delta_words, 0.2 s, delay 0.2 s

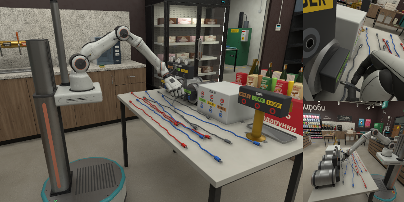R 232 500 1569, 34 93 15, 39 1 -92, 2, tips 26 47 156, 26 76 158, 9 64 88, -14 61 79, -31 59 72. Base. Camera 1362, 0 32 95, 100 1 0

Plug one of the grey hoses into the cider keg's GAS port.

R right 5 away 2 tipaway 0 close 2t505532481i507470478m500500500r500500499l501500500
